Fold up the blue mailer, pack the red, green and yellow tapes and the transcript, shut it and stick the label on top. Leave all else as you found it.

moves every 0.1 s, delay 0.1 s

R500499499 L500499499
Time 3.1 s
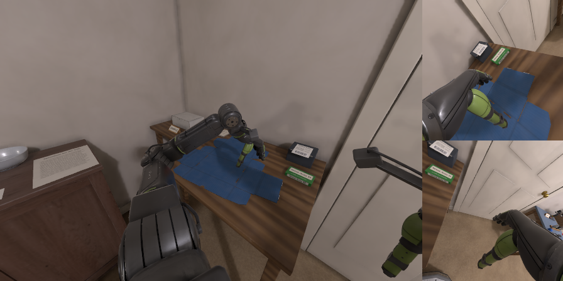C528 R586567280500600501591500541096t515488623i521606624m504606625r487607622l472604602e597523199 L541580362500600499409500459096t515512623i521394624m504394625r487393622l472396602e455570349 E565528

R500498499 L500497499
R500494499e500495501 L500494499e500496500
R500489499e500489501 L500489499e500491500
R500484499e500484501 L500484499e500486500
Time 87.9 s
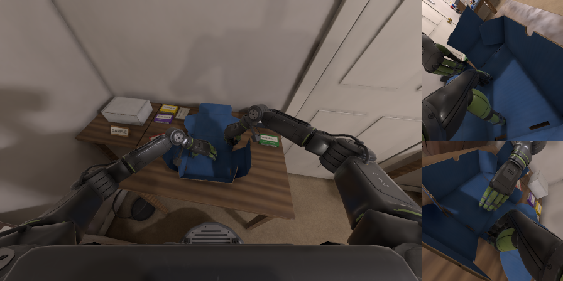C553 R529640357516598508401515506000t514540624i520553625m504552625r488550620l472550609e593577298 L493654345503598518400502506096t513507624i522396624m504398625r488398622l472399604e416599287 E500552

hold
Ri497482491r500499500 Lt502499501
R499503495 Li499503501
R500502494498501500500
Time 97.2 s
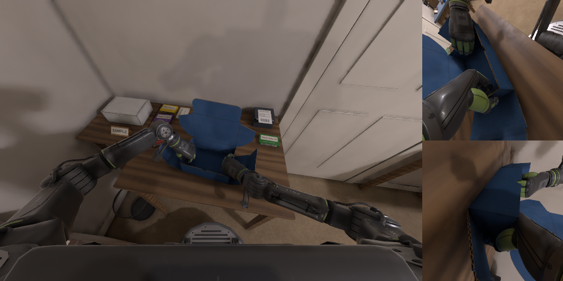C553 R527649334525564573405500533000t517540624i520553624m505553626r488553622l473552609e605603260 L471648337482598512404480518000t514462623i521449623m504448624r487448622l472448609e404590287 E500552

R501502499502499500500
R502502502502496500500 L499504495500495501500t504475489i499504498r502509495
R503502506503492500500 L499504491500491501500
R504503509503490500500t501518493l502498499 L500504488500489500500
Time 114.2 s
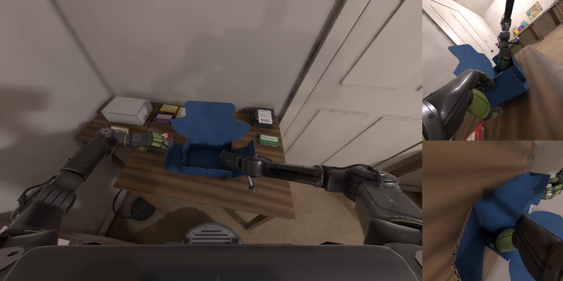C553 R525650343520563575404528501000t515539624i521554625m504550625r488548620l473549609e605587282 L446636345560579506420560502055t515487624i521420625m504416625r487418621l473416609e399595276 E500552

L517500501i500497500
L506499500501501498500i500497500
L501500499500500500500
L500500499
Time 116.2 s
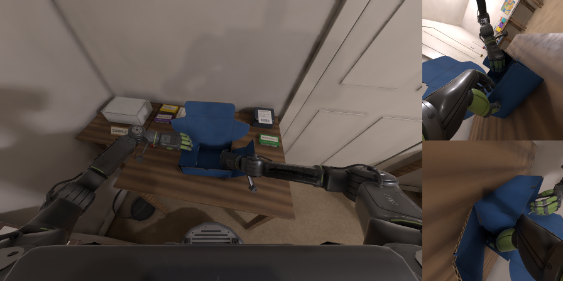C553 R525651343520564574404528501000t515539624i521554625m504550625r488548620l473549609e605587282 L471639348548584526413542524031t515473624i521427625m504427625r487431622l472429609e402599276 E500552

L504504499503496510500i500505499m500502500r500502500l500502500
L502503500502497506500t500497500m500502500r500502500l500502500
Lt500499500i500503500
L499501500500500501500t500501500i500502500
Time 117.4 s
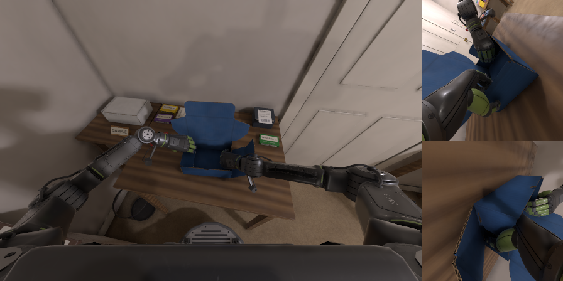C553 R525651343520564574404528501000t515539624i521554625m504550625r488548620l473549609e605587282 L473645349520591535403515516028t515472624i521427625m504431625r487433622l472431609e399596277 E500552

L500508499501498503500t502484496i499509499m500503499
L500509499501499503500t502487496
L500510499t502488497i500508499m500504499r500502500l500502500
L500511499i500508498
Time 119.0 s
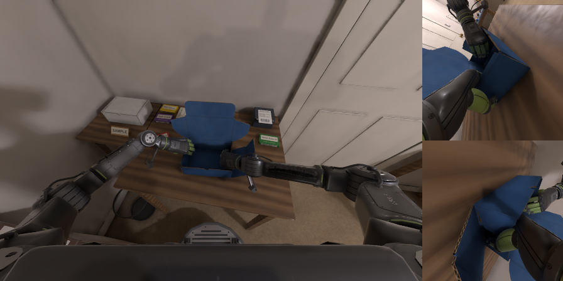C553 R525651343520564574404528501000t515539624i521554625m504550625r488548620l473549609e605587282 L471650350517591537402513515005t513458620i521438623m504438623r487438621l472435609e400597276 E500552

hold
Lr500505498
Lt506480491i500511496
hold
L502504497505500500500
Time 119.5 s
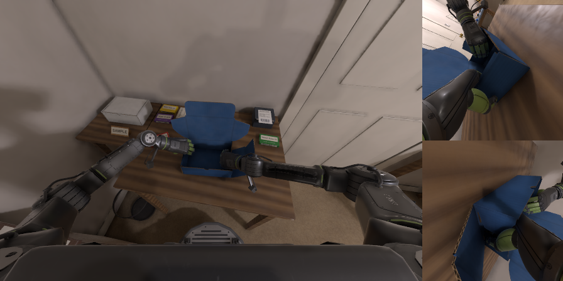C553 R525651343520564574404528501000t515539625i522554625m504550625r488549621l473549609e605587282 L471650350517591537402513515004t513458621i521440624m505439623r487439621l472436609e400597276 E500552

L502505496511500499500
L502506495513501499500
L502507495513501499500t507480491
L502510496509501499500
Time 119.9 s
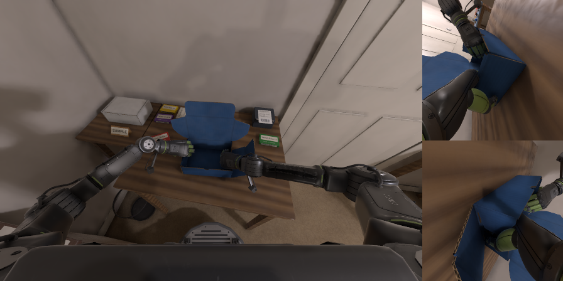C553 R525651343520564574404528501000t515539625i522554625m504550625r488549621l473549609e605587282 L471650350519583553402512517004t514458621i521440623m505439624r487439621l472436609e398599270 E500552

L502514496t504478489m500504498r501503499
L502518496
L502520496
R500500501500500500500 L500500500500500500500
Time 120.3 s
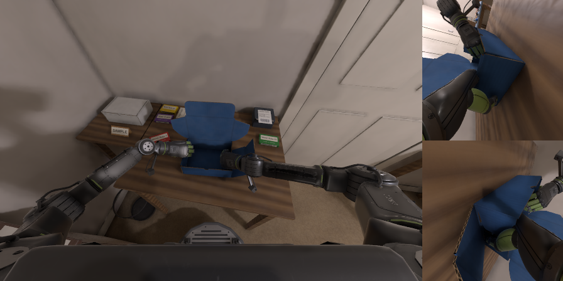C552 R525651344520564575404528502000t515539625i522554625m504550625r488549621l473549609e605587283 L471650351520582553402512517003t514458621i521440623m505439624r488439621l472436609e398600270 E500552

R500500501 Lr500503499
Lt505476489i499513496m500507498l500503500
L501500499
Ll501502500
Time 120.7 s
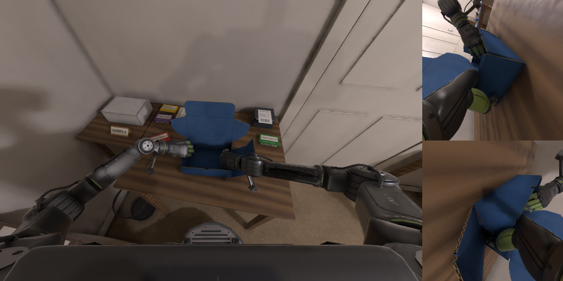C553 R526650343520564575404528502000t515539625i522554625m504550625r488549621l473549609e605587282 L471650350519583552402512516003t514458621i520439624m505439624r488438621l472437609e398599270 E500552

hold
hold
L502505498504501500500
L503510496506501500500
L503513496
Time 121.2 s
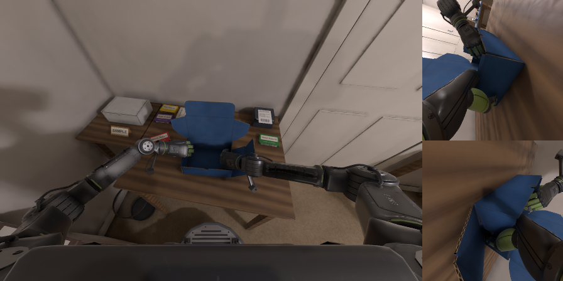C553 R526650343520564575404528502000t515539625i522554625m504550625r488549621l473549609e605587282 L471650350519582554402512517003t514458621i520440624m504439624r488438621l472437609e398599269 E500552

L503516496
L502517496
L502519496
hold
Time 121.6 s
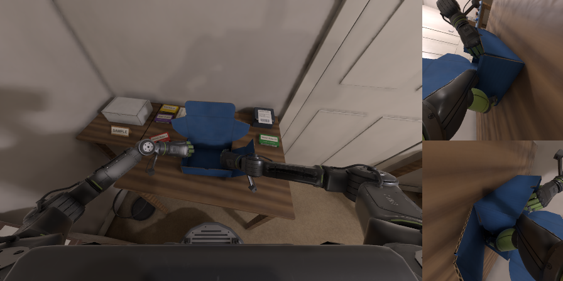C552 R526651344520564575404528502000t515539625i522554625m504550625r488549621l473549609e605587283 L471650350520582554402512517003t514458621i520440624m504439624r488438621l472437609e398600270 E500552

R500500501500500500500 L500500501500500500500
hold
hold
hold
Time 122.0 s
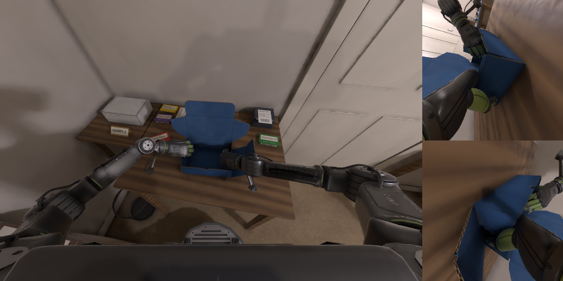C553 R525650343520564574404528502000t515539625i522554625m504550625r488549621l473549609e605587282 L471650350519583552402512516003t514458621i520439624m504439625r488438621l473437609e398599269 E500552

hold
hold
L502505496503500500500
L503508494504501500500
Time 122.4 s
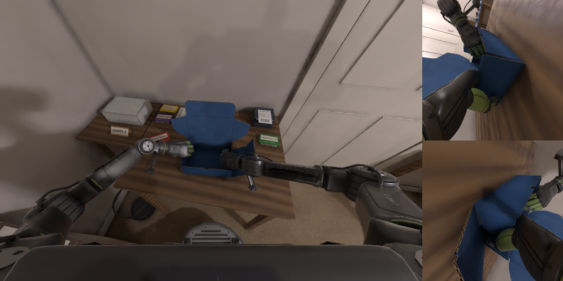C553 R525650343520564574404528502000t515539625i522554625m504550625r488549621l473549609e605587282 L471650350519582553402512516003t514458621i520439624m504439625r488438621l473437609e398600269 E500552

L502511494503501500500
Rt497518493i498488495m500498499r500499499 L502514494
hold
L502514494
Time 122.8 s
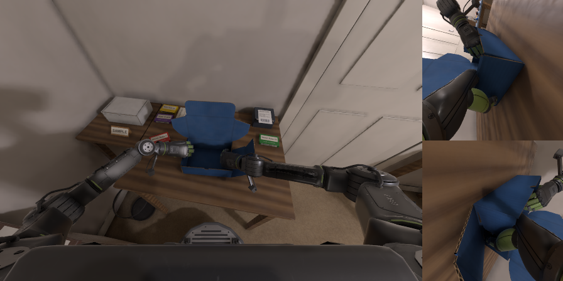C552 R526651344520564575404528502000t515539625i521554625m504550625r488549620l473549609e605587282 L471650350519582554402513516003t513458621i520440624m504439625r488438621l472437609e398600269 E500552

hold
hold
L502515494
L502516494
L502517494
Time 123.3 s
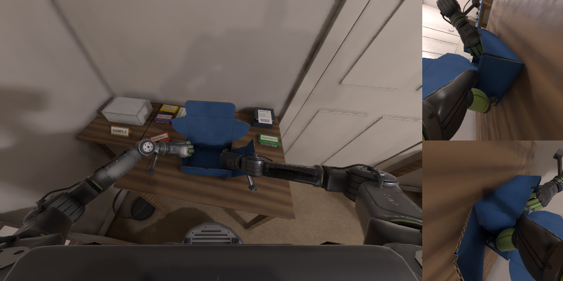C552 R526651344520564574404528502000t515539624i520554625m504550625r488548620l473549609e605587282 L471650350519582554402513516003t513458621i520440624m504439625r488438621l472437609e398600269 E500552

hold
L502517494
hold
hold
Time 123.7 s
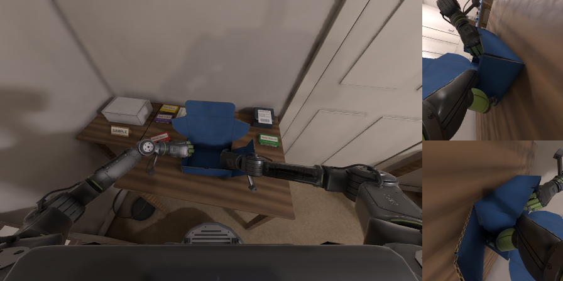C552 R526650344520564574404528502000t515539624i520554625m504550625r488548620l473549609e605587283 L471651351519582554402513516003t513458621i520440624m504439625r488438621l472436609e398600269 E500552

L500500500500500500500
hold
hold
hold
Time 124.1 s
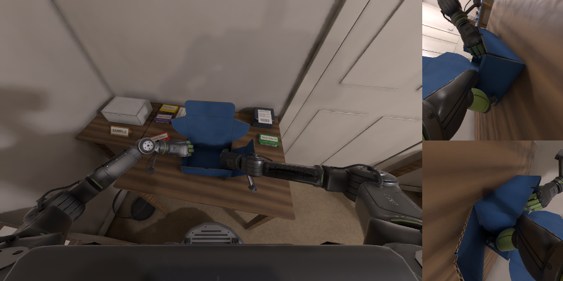C553 R525650343520564574404528502000t515539624i520554625m504550625r488548620l473549609e605587282 L471650350519583552402512516003t513458621i520439624m504439625r488438621l473436609e398599269 E500552

hold
L502505497503501500500
L502508495505501500500
Rt496517493i500487494r500501501 L502511494504501500500
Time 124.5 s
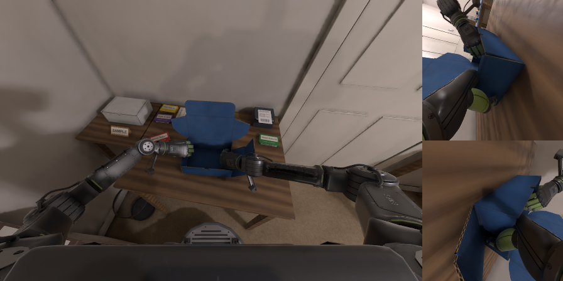C553 R525650343520564574404528502000t515539624i520554625m504550625r488548620l473549609e605587282 L471650350519582554402512516004t513458621i520440624m504439625r488438621l473436609e398600269 E500552

L502513495
L502514495
R500500500i498488495r500499500 L502514495
hold
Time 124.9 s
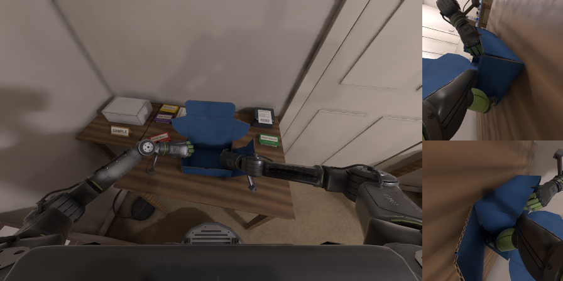C552 R526650344520564575404528502000t515539625i522554625m504550625r488549621l473549609e605587282 L471650351519582555402513516003t513458621i520440624m504439625r488438621l472436609e398600269 E500552

L502514495
hold
hold
Lt503487495i500507498m500504499r500502499l500501500
Lt500499500i500501500m500501500r500501500l501500500
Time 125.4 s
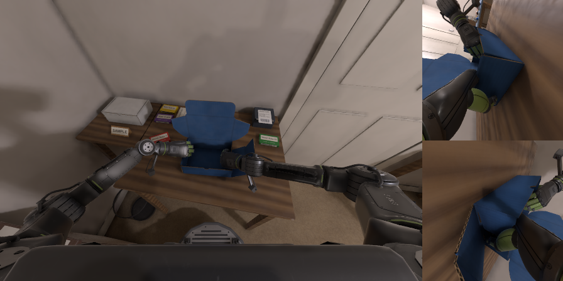C552 R526650344520564574404528502000t515539624i520554625m504550625r488548621l473549609e605587282 L471650351519582554402513516004t513458621i520440624m504439625r488438621l472436609e398600269 E500552

Lt500502500i500498500m500498500r500498500l500498500
Lt500503500i500496500m500496500r500496500l500497500
Ll500496500
Li500499500m500499500r500499500
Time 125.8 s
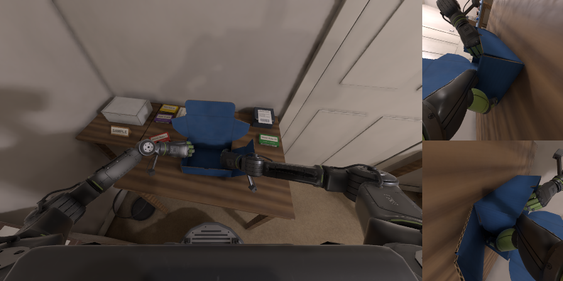C552 R525650344520564574404528502000t515539624i520554625m504550625r488548621l473549609e605587282 L471651350520582554402513516010t512462622i520437625m504436625r488435621l473434610e398600269 E500552

Li500502500l500499500
Lt501500500
L500513495504501502500
Lt501499499
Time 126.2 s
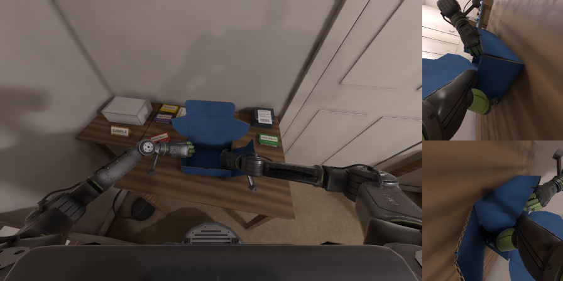C552 R525650344520564574404528502000t515539624i520554625m504550625r488548621l473549609e605587282 L471651350520582554402513516011t512462622i520438625m504436625r488435621l473432610e398600269 E500552

hold
hold
hold
Lt501499500
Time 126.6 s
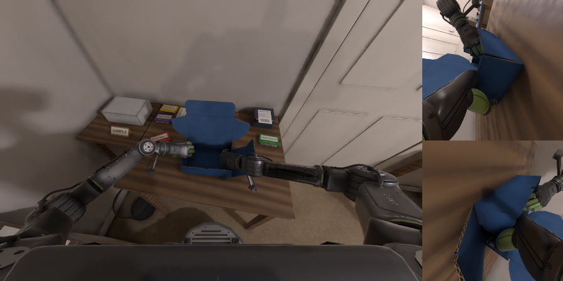C552 R525650344520564574404528502000t515539624i520554625m504550625r488548621l473549609e605587282 L471651350520582554402513517010t513462621i520438625m504436625r488435621l473432610e398600269 E500552

Lt503508503i501502501m500504500r500504500l500505500
L500513495
L500514495t501507502i501503500m500504500r500504500l500506500
Lt500503501i500505500m500505500r500504500l500506500
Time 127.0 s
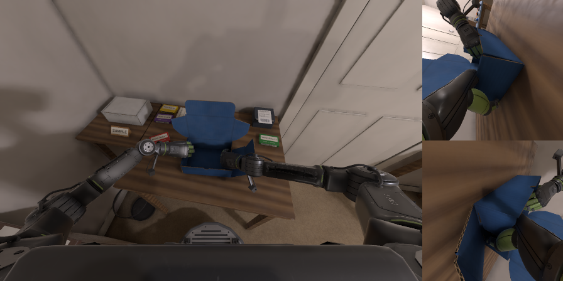C552 R526650344520564574404528502000t515539624i520554625m504550625r488548621l473549609e605587282 L471651350520582554402513517015t515469624i521440625m504439625r488439621l473437610e398600269 E500552

Li500505500r500504500l500506500
Lt500498500i500501500m500500499r500506500l500502499
Lt501487496i500505497m500502498r500502499l501503499
Lt503476491i499511495m500505497r500504499l501503499
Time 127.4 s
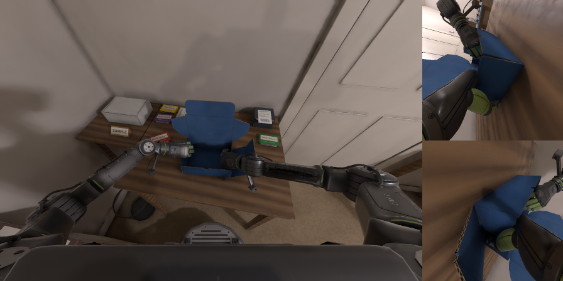C552 R525650344520564574404528502000t515540624i520554625m504550625r488548621l473549609e605587282 L472651350521582554402513517013t515469624i521442626m504441625r487442622l472440610e399600269 E500552

Lt504469486i499516493m500508497r501505498
L498509497t503476489i499514494m500506497r501504498l500501499
L497501499t501488495i499505497m500500499r500499499l500497500
L497496500504500501500t500505501i500494500m500493501r500496500l500495500
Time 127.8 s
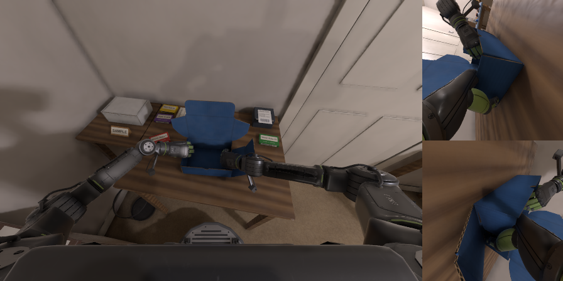C553 R525650344520564574404528502000t515540624i520554625m504551625r488548621l473549609e605587282 L471651350520582553402512518004t516461622i521442625m504442624r488441621l472439609e398600269 E500552

L498496501t499512502i500490501m500491501r500496500l500492500
Lt499514503i500491501m500492501r500492500l500493500
L500498499503500500500t499509502l500495500
Lt500503500i500499500m500499500
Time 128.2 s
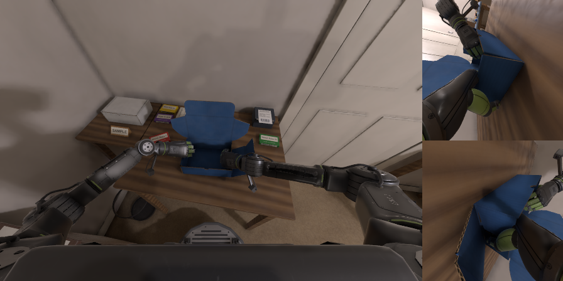C553 R526650343520564574404528502000t515540624i520554625m504551625r488548621l473549609e605587282 L471650350520581555402512518025t515473624i521433626m504433625r488435621l473432609e398600268 E500552

hold
R500499499500500501500t498510496i500492497m500498499 L500494498499500500500t500502500i500498500m500498500r500497500l500497500
R500498499498500502500t500502500i500499500m500499500 L500482493496499501500
R500497500496501502500t500498500i500502500m500502500r500502500l500502500 L500470490494499502500
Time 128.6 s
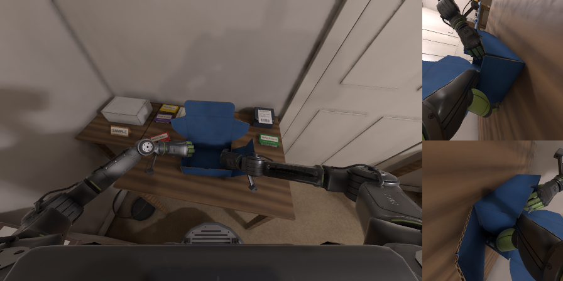C553 R525650343519565573404526502000t515539625i520555625m504551625r488548621l473549609e605587282 L471647349519582554402511517030t515476624i521431626m504431625r487430621l473428609e396598268 E500552

R501497501496501503500t500497500i500504500m500504500r500504500l500504500 L499467489493499503500
R501494502494501503500t499500500i500501500m500501500r500501500l500501500 L498467490492498500500
R501489502489501504500t499498500i500502500m500502500r500502500l500502500 L496468492492496493500
R500484502485501504500t500489500i500511500m500512500r500516501l499516500 L493470494492493487500t500494500i500506500m500505500r500505500l500505500
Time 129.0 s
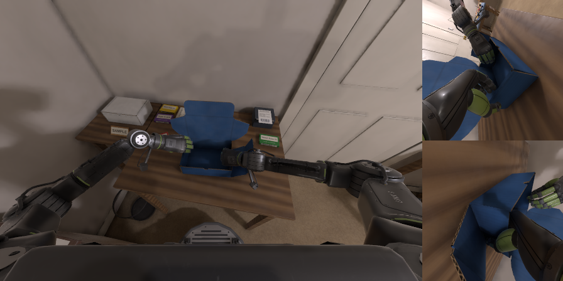C553 R526649344517572567403522501003t515537625i520557625m504553625r488550621l473551609e606584283 L470634345517587546402513514031t515476625i521430626m504430625r487429621l473428609e392593270 E500552

R500482503483501504500i501510500l499515500 L489475496491492486500
R500478503483501504500m500511500l500510500 L487479500489492487500t500494500i500506500m500505500r500505500l500505500
R500471503483501502500r500505500l501507500 L486485503488492489500t500495500i500506500m500505500r500505500l500505500
R497468501484502502500t500494500i500506500m500508500r499508500l501510500 L486489505487492490500t500496500i500506500m500505500r500505500l500505500
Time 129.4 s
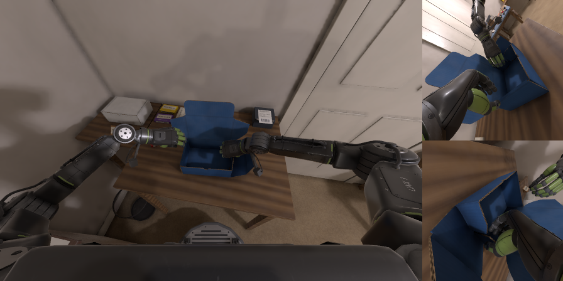C553 R526641344514587547401517498025t515526625i521567625m504566625r488566622l472566609e606572290 L465624344530589535405533498019t515470625i521437626m504436625r487435621l473433609e388591266 E500552

R490473498487505503500t500485500i500516500m500515500r500511500l500517500 L484491506486491491500t500495500i500506500m500505500r500505500l500505500
R483484495491509504500m500514500r500512500l500515500e490494510 L483492506487491491500t500495500i500504500m500506500r500505500l500505500
R476492493494513506500r500510500 L483492506487491491500t500494498i500504499m500502499r500505500l500504500
R473498491497515506500 L484493506487491491500t500498500i500501500m500503500r500502500
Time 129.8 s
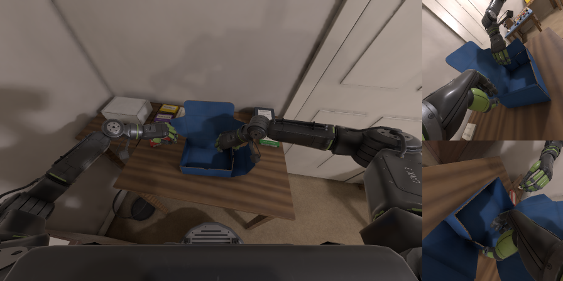C553 R519631343512595529401510508055t515512625i521582625m504582625r488580622l472585610e603565296 L458621346540590519414544476005t515463624i521444626m504443625r487442622l473440609e387589265 E500552

R473503491498515506500m500501500 L483492507487491491500t501493497i500505498m500502499r500502500
R477508493498515507500 L483492506487491491500t501486495i500508497m500504498
R481514495498516507500 L484492506486491491500t500501501i500499500m500501500e498495503
R486520497498516507500 L485493507486491491500m500499501e499495504
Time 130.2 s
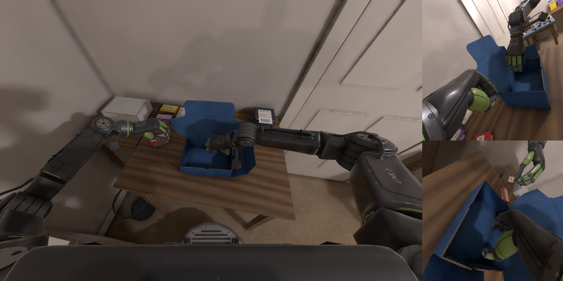C553 R508635340509597523405501531057t515511625i521583625m504583625r488583622l473585610e597574297 L450617349551586506425548454000t515457622i521446625m504446624r487444622l473441609e386588266 E500552

R490525499498516507500 L486494507487492491500e501498504
R491528499498516507500 L488494508487492491500e502500505
R492529499499516507500 L490496509487491491500e503500506
R494526499499513506500 L492497510487491491500
